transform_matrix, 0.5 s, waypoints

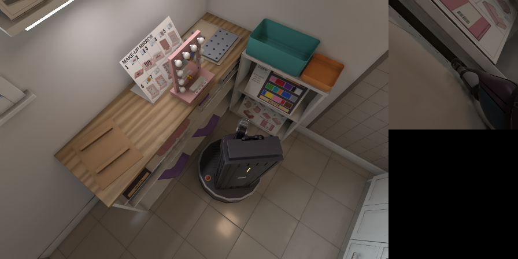R 332 -503 -40, 40 -33 -86, 66 -55 52, 25, tips 47 87 63, 23 121 81, 3 128 85, -15 122 82, -33 101 74. Base. Camera -403 258 1817, 43 0 -90, -7 -100 -4
matrix: 0.640 0.659 0.395 0.332 0.769 -0.546 -0.334 -0.503 -0.005 0.517 -0.856 -0.040; gripper: 0.025; thumb: 0.047 0.087 0.063; index: 0.023 0.121 0.081; middle: 0.003 0.128 0.085; ring: -0.015 0.122 0.082; little: -0.033 0.101 0.074
base: 0.000 0.000 0.000

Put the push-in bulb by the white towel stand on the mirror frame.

matrix: 0.642 0.649 0.407 0.346 0.766 -0.543 -0.344 -0.483 -0.002 0.533 -0.846 -0.041; thumb: 0.047 0.087 0.062; ring: -0.014 0.121 0.083; little: -0.034 0.104 0.070
